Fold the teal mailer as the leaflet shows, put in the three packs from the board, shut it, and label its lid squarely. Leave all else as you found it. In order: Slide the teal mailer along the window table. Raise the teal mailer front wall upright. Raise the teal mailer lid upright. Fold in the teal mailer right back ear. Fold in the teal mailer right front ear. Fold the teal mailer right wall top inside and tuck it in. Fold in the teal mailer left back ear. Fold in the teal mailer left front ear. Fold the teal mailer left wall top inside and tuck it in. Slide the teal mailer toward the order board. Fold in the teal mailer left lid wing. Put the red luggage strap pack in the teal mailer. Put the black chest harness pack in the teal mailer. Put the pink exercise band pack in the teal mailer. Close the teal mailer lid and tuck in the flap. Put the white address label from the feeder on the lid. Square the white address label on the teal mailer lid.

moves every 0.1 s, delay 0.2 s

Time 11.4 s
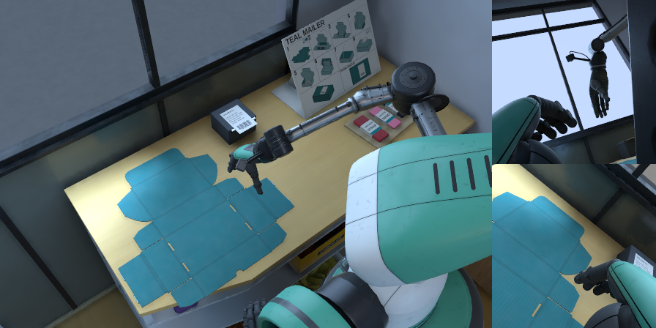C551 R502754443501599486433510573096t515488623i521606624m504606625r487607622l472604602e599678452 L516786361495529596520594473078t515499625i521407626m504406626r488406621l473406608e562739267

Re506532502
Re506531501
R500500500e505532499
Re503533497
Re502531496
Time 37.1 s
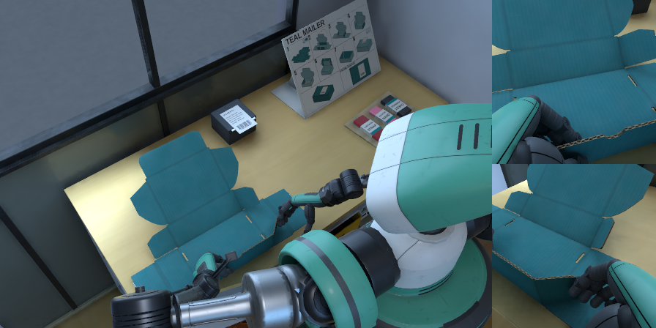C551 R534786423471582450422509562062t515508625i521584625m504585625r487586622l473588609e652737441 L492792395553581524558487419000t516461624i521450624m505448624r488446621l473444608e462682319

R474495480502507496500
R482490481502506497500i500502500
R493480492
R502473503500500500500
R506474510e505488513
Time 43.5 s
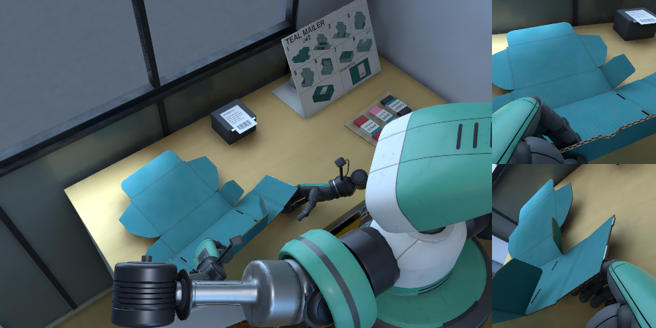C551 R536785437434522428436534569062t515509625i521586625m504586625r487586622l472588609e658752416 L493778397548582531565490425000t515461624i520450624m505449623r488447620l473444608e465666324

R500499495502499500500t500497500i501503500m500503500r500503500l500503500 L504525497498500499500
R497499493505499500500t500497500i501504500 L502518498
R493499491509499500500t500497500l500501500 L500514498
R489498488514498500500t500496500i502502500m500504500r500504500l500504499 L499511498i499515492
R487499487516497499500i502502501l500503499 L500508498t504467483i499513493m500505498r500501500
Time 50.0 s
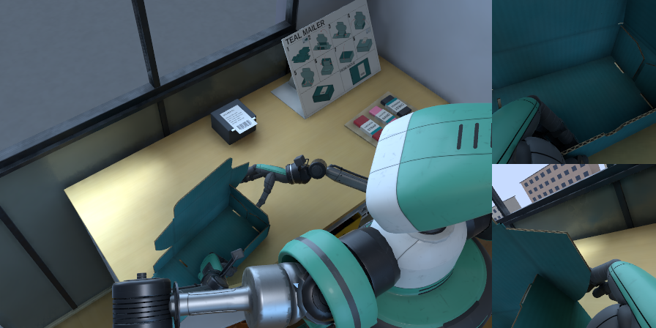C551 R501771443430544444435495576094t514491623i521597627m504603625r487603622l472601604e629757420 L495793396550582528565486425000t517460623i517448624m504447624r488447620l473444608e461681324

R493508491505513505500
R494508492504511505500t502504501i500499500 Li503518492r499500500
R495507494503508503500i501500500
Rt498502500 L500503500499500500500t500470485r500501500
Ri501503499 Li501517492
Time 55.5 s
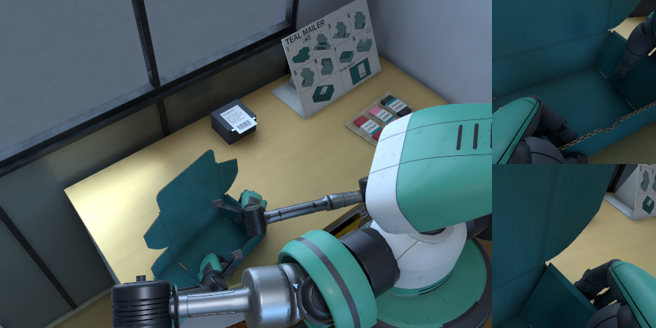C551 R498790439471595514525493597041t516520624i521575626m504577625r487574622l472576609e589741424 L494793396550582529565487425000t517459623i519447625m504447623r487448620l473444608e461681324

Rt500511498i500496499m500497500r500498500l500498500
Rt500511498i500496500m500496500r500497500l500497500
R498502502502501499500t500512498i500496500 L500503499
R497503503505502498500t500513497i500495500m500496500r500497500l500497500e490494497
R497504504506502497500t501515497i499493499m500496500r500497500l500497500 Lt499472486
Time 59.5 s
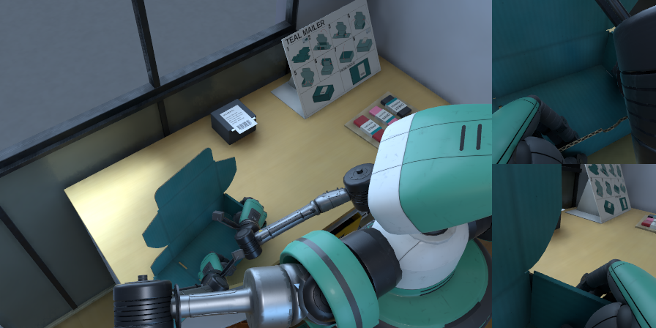C551 R497791440464582543550478584013t515533622i521562624m504561622r487564622l471566609e578732422 L494792396550582529565488425000t517458623i519446625m504446624r487447621l473444608e461682324

R500513505502504504500
R501510504500503505500
R501506503499503505500e506507499
R500503502498502505500t503525490i499487496m500497500r500499500l501499500e508508501
R500500501497501505500t503525490i499486496m500496500r500496500l501496500
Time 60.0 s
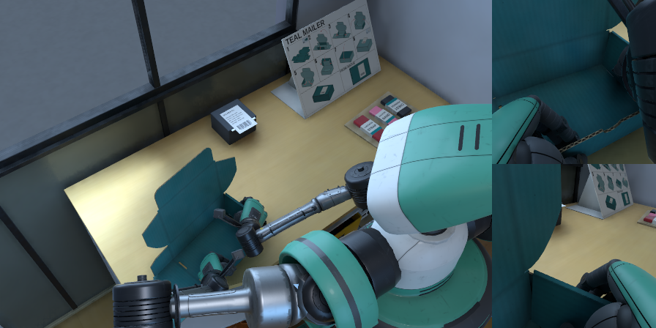C551 R497792440462583540550482585012t516535622i521562624m504561622r487564622l471566609e579732423 L494792396550582529565488425000t517458623i519446625m504446624r487447621l473444608e461682324

R500498501498500504500i499485495e509506503
R500497501499500503500i499483495m501495499r500495500l501496500
Rt504521490i499483494m501494498r500496500l500496500
R499498500500500502500t504522490i499483494
Rt504524489m500494498r500498500l500497500
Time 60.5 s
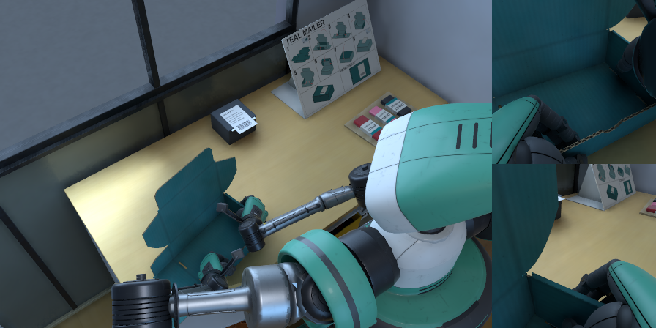C551 R497791440458584536551489585004t515541621i521561624m504559623r487560622l472562609e582735425 L494793396550582529565487425000t517459623i519446625m504446624r487447621l473444608e461681324

Ri499483494
R500500500r500499500
Rt504525488i498482493m500493497r500498500l500499500
hold
hold
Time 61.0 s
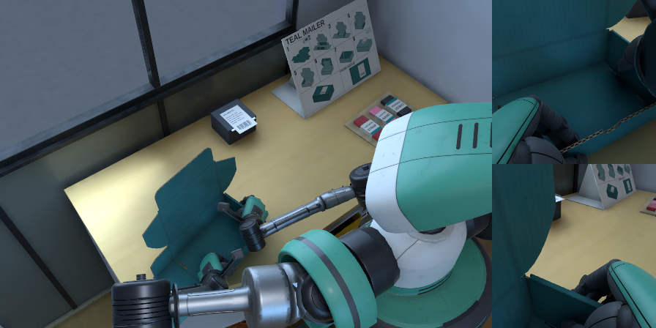C551 R497791440457583536552490585004t515540622i522560625m504558623r487557622l472558609e583735425 L494793396550582529565487425000t517459623i519446625m504446624r487447621l473444608e461681324

Rt504519492i500485494m501495498r501496498l500499500
Rt504517494i501486496m501496499
R500499499r500497499
R500499498t504518493r500499499
Rt504520492i499485495m500494498r500499500
Ri499485494l500498500
Lt498473487m501510495
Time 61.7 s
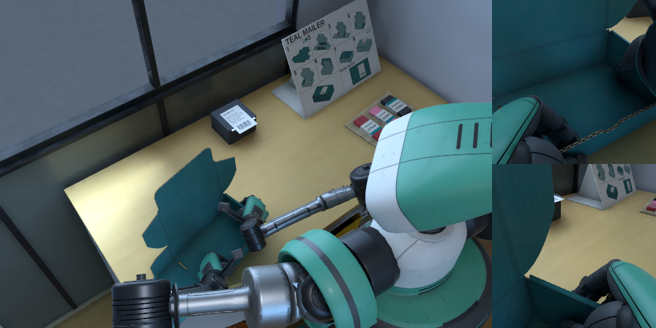C551 R497790440457583536552490585004t515540623i521560626m505558624r487555622l472557609e583735425 L494793396550582529565487425000t517459623i519446625m504446624r487447621l473444608e461681324

Rt503517493i499486495
R499500500501500499500t502514495i499489496m500495498e501503497
R499500500503499499500t502511496i499490496m500496498r500499500e500504495
Rt502509497i499491497m500497499r499500500e498499499
Rt502508498i499492498r500501500e495492504
R499500500501500499500t501505498i499494498m500498499
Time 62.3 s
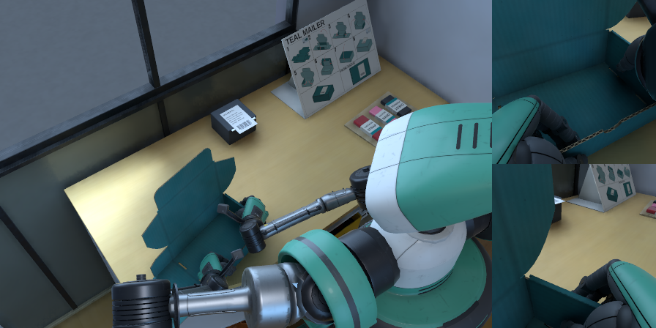C551 R497791440458583537551488585005t515539623i521560626m504557624r488555622l472555609e583736424 L494793396550582529565487425000t517459623i519446625m506446624r487447620l473444608e461681324

R499500501504500498500t501502499i500498499m500499499r501500500
R500502502507500497500t500501500i501500500m500501500e492496495
R500504502507501497500t500501500
R499507503506502498500
R499511502503503499500m500499500
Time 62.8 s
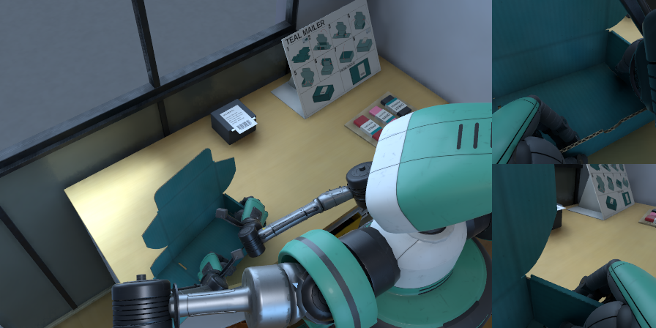C551 R497791440459581541550482585007t515537624i521560626m504557624r488556622l472555609e580733424 L494793396550582529565487425000t517459623i519446625m506446624r487447620l473444608e461681324

R500514502502504500500
R500515501t500505499i500499500
R499515501502503502500t499506498e494501489
R499515502t499507498
Rt498507498 Lm499511494
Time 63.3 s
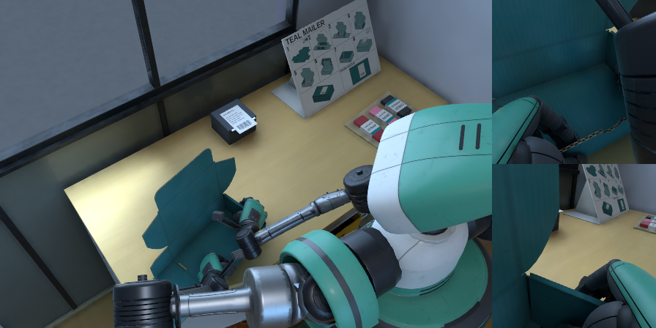C551 R498792441464582544551477583009t517535625i522559626m504557624r488555622l471555609e578733421 L494793396550582529565488425000t516459623i519446625m506446624r487447620l473444608e461682324

Rt498508497
hold
Rt497508497 Lt500473486m501510495
Rt497509497
Rt497507497i500503499m500503500r500503500l502503500
R499512502t496506497
R499511502l502503500
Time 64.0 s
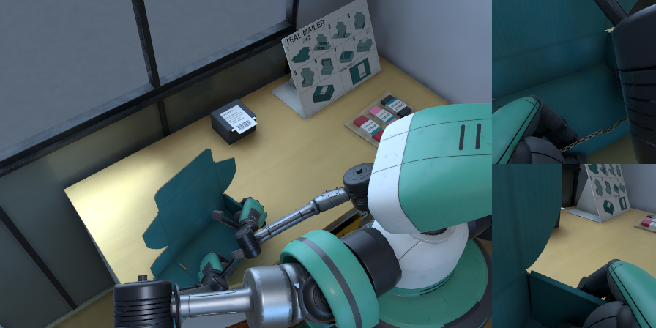C551 R497792440465583543551478583007t517536624i522559626m504557624r488555622l470554609e577732422 L494792396550582529565488425000t516459623i519446625m503446624r487447620l473444608e461682324

R499508501t496503497i500504500m500503500r500503500l502505500e499508486
R498505500t496503498m500503500e499508486
R498502499t497498499i499504501m500505501r500509500l501511500e499507488
R498500498t498497500i499502500m500504501r500507500l502509500e499505492
R499498498501500503500t499495500i499503500m500505500r499506500l502508500e505506500
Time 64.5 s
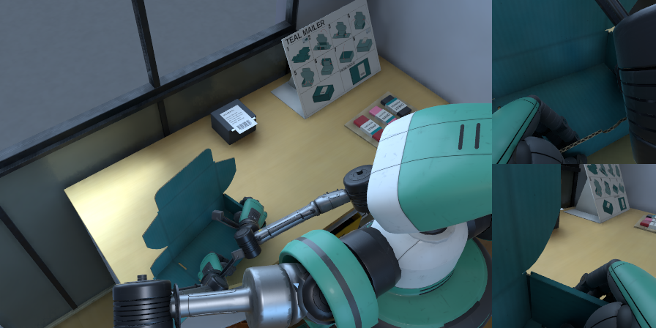C551 R497792441465583544551478583013t514535623i522564625m504561624r488560622l471560609e578733421 L494792396550582529565488425000t516459623i519446625m503446624r487447620l473444608e461682324

R501495497497497503500t500494501m500503500e513507509
R505492497493494504500t502494501i500502500m500503500r500502500l501503500e523509518
R509490498489491505500t502495501i500502500m500502500r500503500e532511524
R511489499487488505500t502497501r500502500
R510489499487487505500t501498501m500501500l500501500
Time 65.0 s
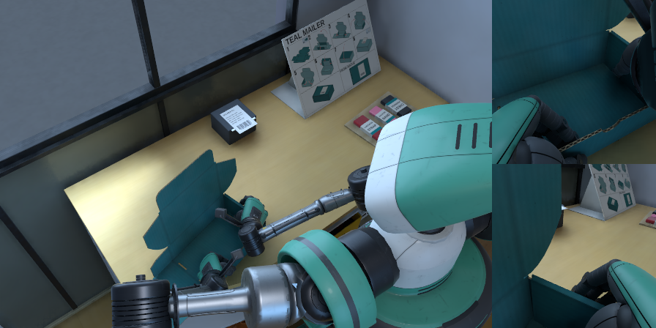C551 R498789439459583538548484586025t513528623i521568625m504567625r487568622l472570609e583736425 L494793396550582529565487425000t516459623i519446625m503447623r487447620l473444608e461681324

R510489499487487505500
R510488499487488506500m500501500r500501500l500501500
R511486500487489508500t500499500
R512484502488490511500t500498500i500502500m500502500r500502500l500502500
R513484506491490513500
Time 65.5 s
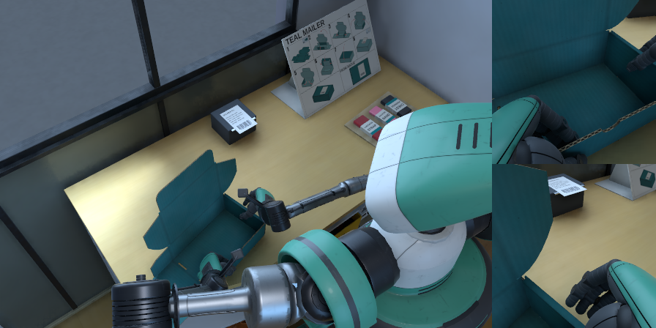C551 R503783438446584508528509596030t515525624i521569625m504569625r487570622l472572609e601738438 L494793396550582529565487425000t516459623i519446625m503447623r487447620l473444608e461681324

R512484511494490513500t500497500i500503500m500503500r500502500l500503500
R510486518499490514500r500502500e540491515
R508487523503490515500t501497500i500502500m500503500r500503500l500503500
R507488526505489515500i500502500
R507488528505489516500t500497500i500503500m500502500r500503500l500503500
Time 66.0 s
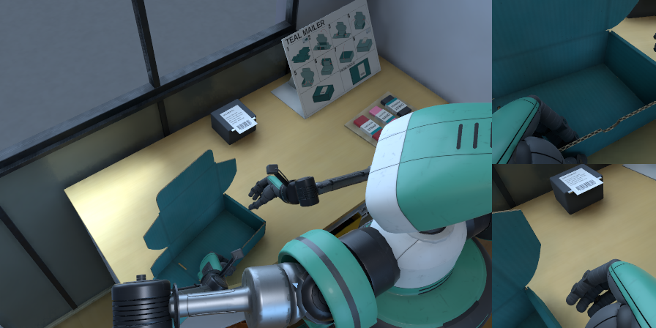C551 R508774441430570486506526596036t514522624i521572625m504572625r487572622l472575609e622737446 L494793396550582529565487425000t516459623i519446625m503447623r487447620l473444608e461681324

R507488528506489516500t500497500i500503500m500503500
R507488528506489516500r500502500l500502500 Lt500473487r500501500
R506488528506490516500t500497500i500503500m500503500r500503500l500503500
R505489528505490515500
R500491528505491513500t500496500i500504500m500504500r500504500l500504500 L500503498498500497500
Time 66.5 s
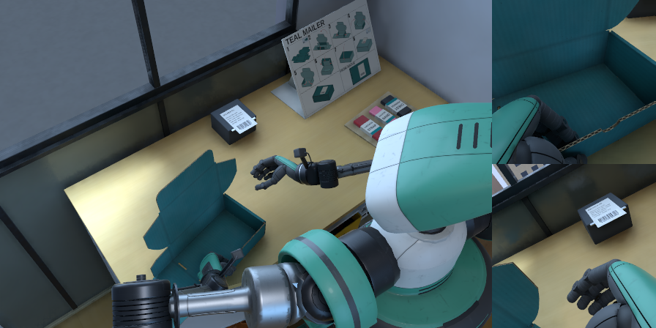C551 R511767455416550477481514597043t515518624i521576625m504576625r487576622l472578609e640732449 L494793396550582529565487425000t516459623i519446625m503447623r487447620l473444608e461681324

R495495528504492511500t500498500i500502500m500502500r500502500l500502500 L500504498496500495500
R485499526503495507500t500496500i500504500m500504500r500504500l500503500 L500504499493500492500
R479503525501498504500 L499505499491500490500
R479503520i500502500l500502500 L500505499491499491500
R485503513 L501505498493499493500
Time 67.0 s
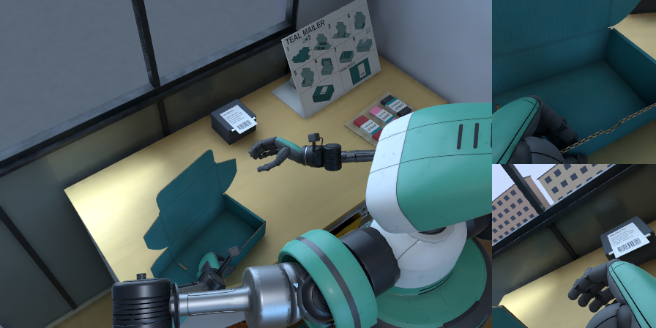C551 R510763469412534467465501594051t515514624i521580625m504580625r487580622l472582609e642733448 L494793396554580526564481425000t516459624i519447625m503446623r487447621l473444608e461680325

R492501506 Lt500471486i501517493
Lt504469484m501507498r501502500
hold
hold
hold
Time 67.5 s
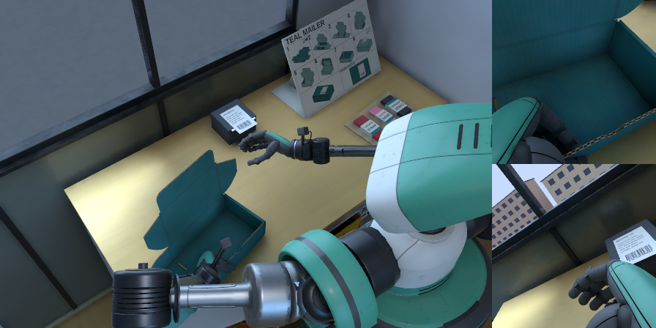C551 R504764475411532467465500594055t515512624i521582625m504582625r487583622l472584609e635733449 L494793397560578520563471428000t516460624i516447625m503446623r487447621l473444608e461678328

hold
R499501501
Lt502470485i503517492m501508497r500502499
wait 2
R494500500500499500500
R486500499
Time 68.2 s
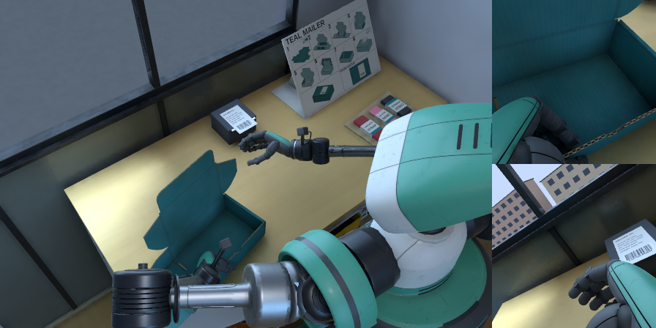C551 R503764475411533467465500594055t515512624i521582625m504582625r487583622l472584609e635733449 L493793396560577520563470428000t517460624i518447625m504446624r488447620l473444608e461678327

R477500493500498500500
R473500487501498500500e476499501
R477500480e482501499
R486500476e492506496
R500501476e505509494
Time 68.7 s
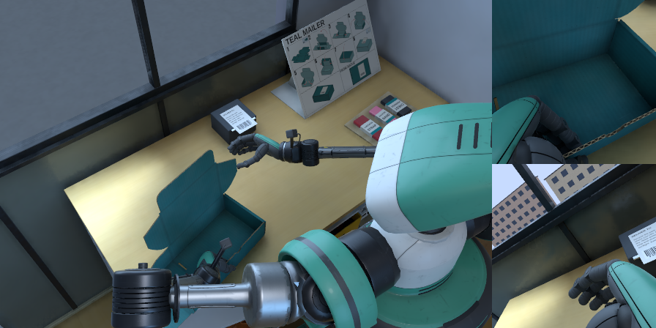C551 R494764472412532465462499593055t515512624i521582625m504582625r487583622l472584609e627733450 L493793396560577520563470428000t517460624i518447625m504446624r488447620l473444608e461678328

R510500478500499500500t500499500l500501500e515508494
R515500479t501498500
R515500478500497500500
R508500478499493500500t501497500 L502504498t503469484m500507497
R500500479499489500500
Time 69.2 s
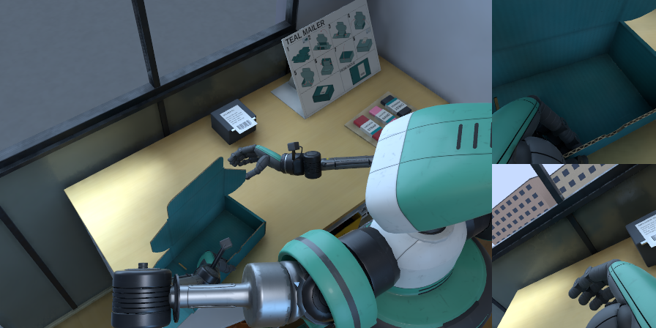C551 R497764460413533464462499592054t514513624i521582625m504582625r487583622l472585609e630736447 L494793396560577520563470428000t517460624i518447625m504446624r488447620l473444608e461678328

R492500482500485500500t501495500
R487500484500482500500t501498500i500498500m500498500r500498500l501497500
R482500486500482499500t501503500m500499500
R481500488500484499500t501509500i500495500m500498500r500496500l500496500
R485500493500487500500t501517497i500491499m500496499l500498500
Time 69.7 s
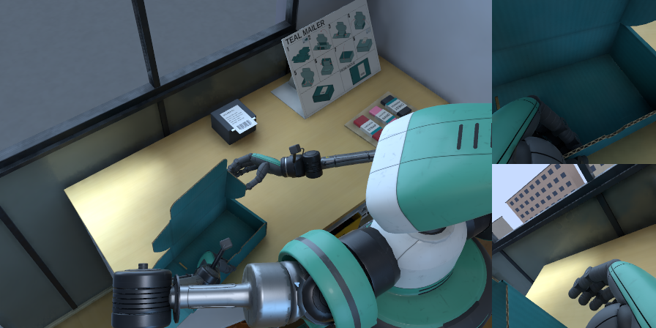C551 R495764449424532444441500581052t515515624i521581625m504581625r487582622l472584609e629731451 L494793396560577520562470428000t517460624i519448625m504446624r488447620l473444608e461678327

R491500501500491500500t501520496i500489498m500494499
R502500513500495500500t499492501i500502501m500499501
R513500522t499484502i500506501m500501501
R523500527501500499500t499479503i500507501 L501504498
R527499524502500498500t500486501i500502500 L500504497499501498500
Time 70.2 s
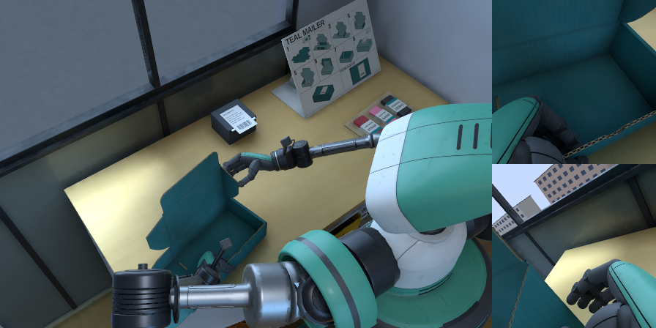C551 R492764449435532431427500569035t515526623i521574625m504577625r487579622l472581609e619723456 L494793396560577520562470428000t517460624i519448625m504446624r488447620l473444608e461678327

R527498509503501496500t500496500 L497504493500502499500
R525498493505501495500t500503500 L494503490500502500500
R515497490504501496500t500506500 Le501502492
L497503495499501499500e500499504
L499503498e499495512
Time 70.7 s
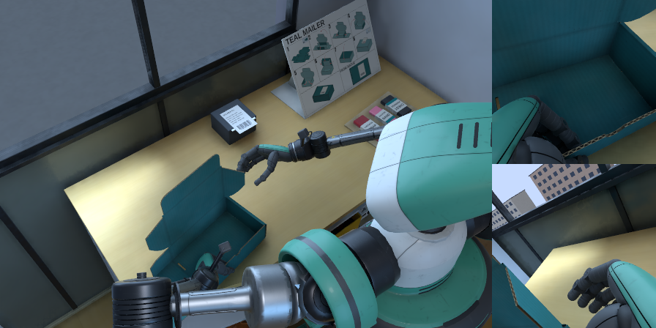C551 R506764455436539434428500570052t515512625i521579626m504578625r487579622l473581609e631716459 L493793395560578520561472426000t517460624i519448625m504446624r488447620l473444608e462679323

R501501497501500499500i500499500 L498503498e499494510
R509497480505500495500 L494501492501502501500e502501492
R518494461509501491500 L488500486503503502500e504506473
R523494450510502489500 L487500482503504503500
R523491450511502490500e503464506 L486499482503504504500
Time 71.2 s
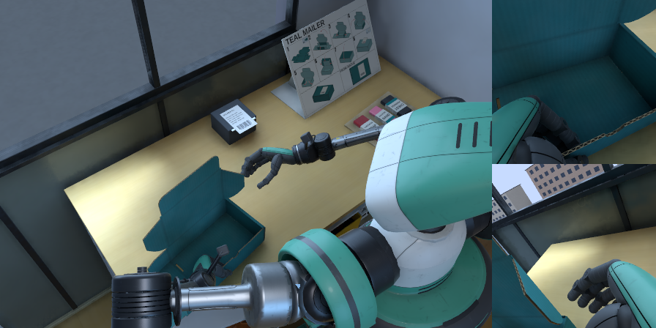C551 R509763449438546436429500570048t515515625i521578626m504578625r487579622l473581609e634712460 L491793393559578520560475424000t517460624i519448625m504447624r488447620l473444608e462677325

R523495452510502490500e499479503 L489499485503504503500e509509467
R521495458509501490500e492474504 L490498488503504503500
R517497469507500492500e488477503 L493498491502503502500
R510498481505500495500 L495498494502502502500t502471485
R504500491
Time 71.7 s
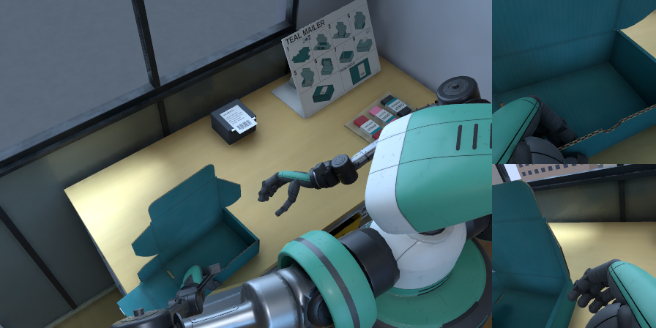C551 R520761427445565448432500573048t515515625i521578626m504578625r487579622l473581609e636698463 L485792385555581521556482419000t517459623i518447625m504447624r488447621l473444608e465680310

L499500499500500500500
hold
hold
R500500500
Re507513498
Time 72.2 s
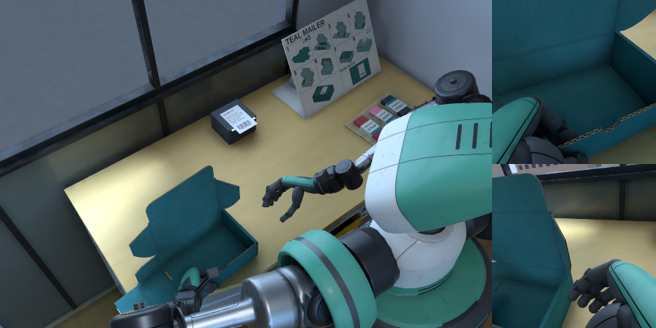C551 R523761422448570451432500573048t515515625i521578626m504578625r487579622l473581609e634694464 L484792384555581521555485418000t517459623i518447625m504447624r488447621l473444608e465678311

Re513525496
Re516530494
Re515530492
Re514529491
Re512530489
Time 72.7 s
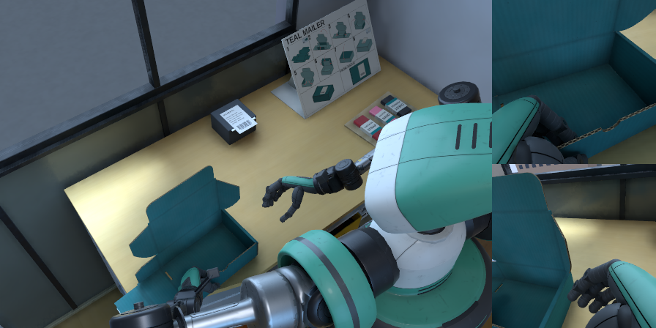C551 R523761422448570451431500573048t515515625i521578626m504578625r487579622l473581609e638702463 L484792384555581521555485418000t517459623i518447625m504447624r488447621l473444608e465678311

Re512530488 L500500500
R500500499e511529487
Re510529485
Re509529483
Re508529482
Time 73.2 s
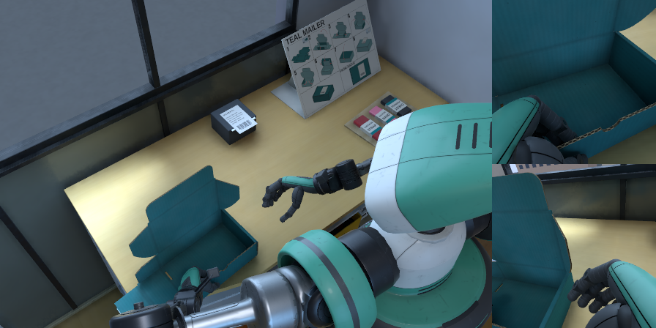C551 R523761422448570451431500573048t515515625i521578626m504578625r487579622l473581609e644717457 L484792384555581521555485418000t517459623i518447625m504447624r488447621l473444608e465678311

Re505523485
hold
R500500500500500500500
hold
Lt501472486m501508496r500503499
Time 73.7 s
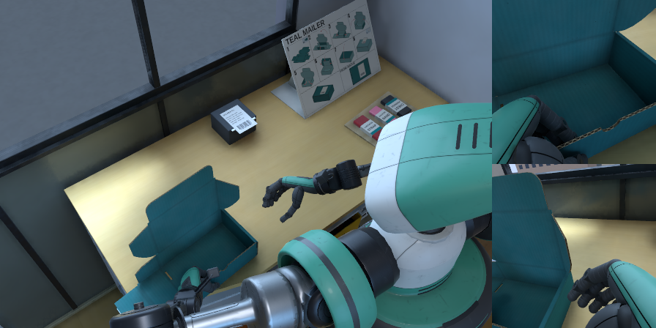C551 R523761422448570451432500573048t515515625i521578626m504578625r487579622l473581609e648728450 L484792384555581521555485418000t517459623i518447625m504447624r488447621l473444608e465678311

Rt500502500i500499500m500498500r500499500l500498500 Lt500475488i501516493m501506497
Rt501505500i500497500m500499500 Lt500489496i501506498m500503499r500501500
Rt500501500i500498500m500499500r500498500 L501500500500500500500t501500500i501500500m500499500r500499500
Rt500501500m500499500l500499500 L501499500501500501500t501501500i501499500r500498500l500499500
Rt500501500i500499500m500498500r500498500l500498500 Lt500499500i500501500r501500500
Rm500498500 L500499500502500502500t500499500i500500499r500499500
Rt500502500i500498500r500498500l500498500 L500499499502500502500t500500499i500499500m500498500r500498500l500498500
Rt500504499i500497499 L500499499502500502500t499507499i500492499m500492500r500492500l500492500
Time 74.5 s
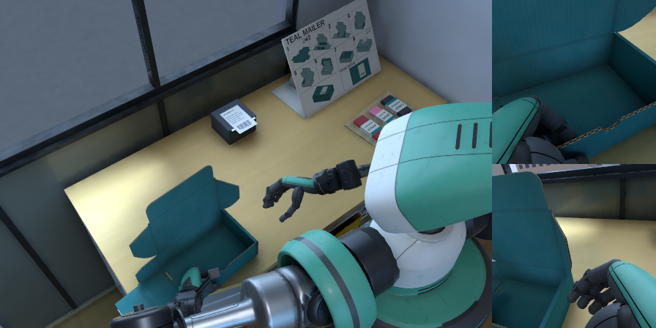C551 R523761422448570451431500573043t515518625i521575626m504576625r487577622l472579609e648728450 L484792384554581522555486418001t517461624i518445625m504445624r488446621l473443608e465679310

R499500499t500502500i500498500m500499500r500498500l500498500 L499498500t498504500i501495500m500498501r500497500l500498500
R497502496501500499500t500503500i500498500r500497500l500497500 L497493498501500501500t499508501i501493500m500494501r500493501l499494501
R494504491502501498500t501510498i500495499m500497499r500496500l500496500 L493487496501500501500t499504501i502497501
R490507485503501497500t500503500i500497500m500496500 L487478494501500501500t499508500i501493500m500491500r500490500l499491500
R486510479503502495500t500505499i500497500m500498500r500497500l500497500 L481471491t499501500i501500500m500498500r500498500l500498500
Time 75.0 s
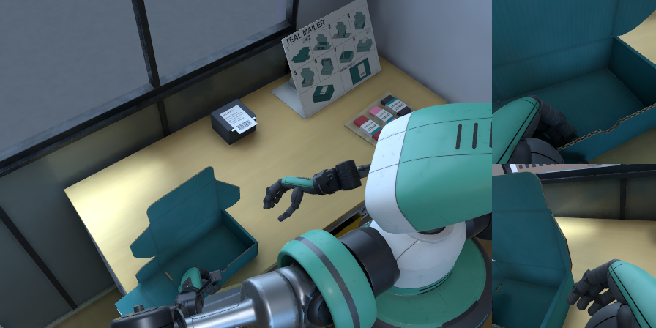C551 R522761421448570451431500573037t515521625i521573625m504575625r487574622l472576609e647729450 L483791384552582524555490417012t516467624i519439625m504441625r488441621l473438609e465677310

R483511477504502494500t499497501i500501501m500500501l500499500 L473470489501501499500t500505500i501495500m500495500r500494500l500495500
R482510477505501494500t499499500i500499500m500497500r500498500l500498500 L467474487501501498500t500501500i501499500m500499500r500499500l500499500
R480509478505501494500t500504499i500497499m500498499 L459481484500500497500t500507500i500493500m500493500r500493500l500493500e504479528
R479508479505500493500t500500501i500498500m500499500r500498500 L453487482500500496500t500501500i500499500m500499500r500499500l500499500e500491526
R478507480505500493500t500500501l500499500 L450491482500500496500t500506500i500494500m500494500r500495500l500494500e497502521
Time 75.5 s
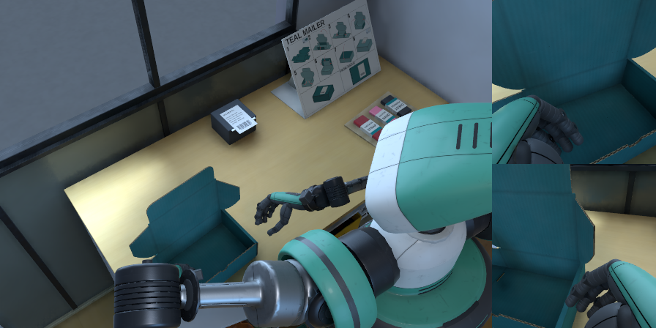C551 R515766412453577457433501575030t515526624i521569625m504572625r487569622l472572609e634737447 L472778379552582526555491417025t515473624i521433625m504433625r488432622l472430609e468659321

R478507481505500493500t500506499i500497500m500498500l500498500 L449492481500500496500t500501500i500499500m500499500r500499500l500499500e494510514
R478506481504500493500t500501500i500499500m500497500 L449492482501500496500t500507500i500493500m500493500r500493500l500493500e493514509
R479505481504500494500t500505499i500498500m500499500r500499500 L450493485501499496500t500502500i500499500m500499500r500499500l500499500e491519505
R482508483504500495500t500497500i500501500m500500501 L456500496500499497500t500507500i500494500m500494500r500494500l500494500
R484509486503500497500t500501500i500499500m500499500r500498500l500498500 L463505510500500498500t500501500i500499500m500499500r500499500l500499500
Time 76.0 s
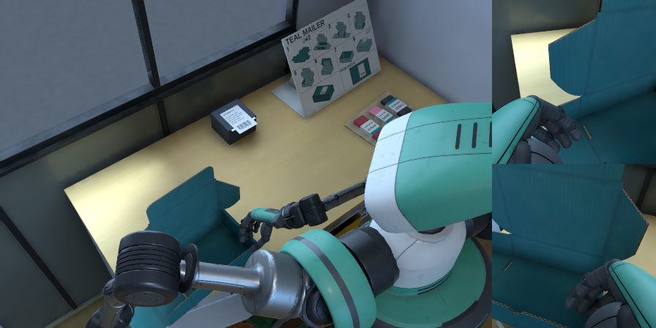C551 R504770402463586464434503575022t515530624i521566625m504569625r487567622l472569609e614740442 L446773369557578526554488417036t515478624i521428625m504427625r488427622l472425609e466659331

R488512490501500498500t500506498i500496499m500498499 L473513524t500506500i500494500m500494500r500494500l500494500
R491514492t500501500i500497500m500496499r500497500l500497500 L481518533t500509500i500491500m500491500r500491500l500492500
R494518494t500501501i500497500m500495500r500497500l500497500e494503494 L491520534l500492500
R496523496t500500502i500498501r500496500l500496500 L501519531
R498526498t500502501i500497501m500496501r500496500l501496500 L509517524
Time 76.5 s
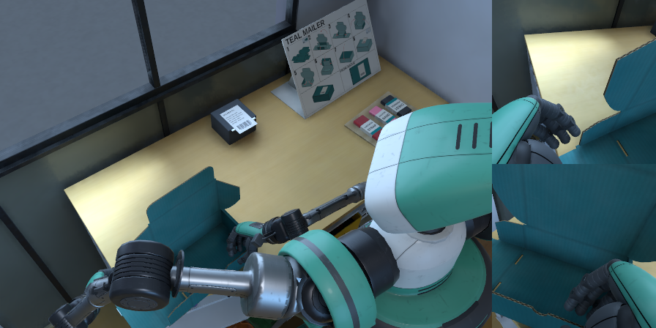C551 R497776395468589467434504575017t515533623i521563625m504567625r487565622l472567609e603741436 L428777375560576526554485417051t515486624i521420626m504420625r488419622l472416609e462674335

R500527499t500502499i500499500m500499500r500495500l501495500 L513514518
R501521499t501513496i500492498m500496499r500496500 L512510511
R501513500t500504500i500495500m500496500r500496500l500497500 L508506507
R500507500i500496500m500495500r500500499l500496500 L504502503
R500504500t499494502i500503501m500496501l500496500
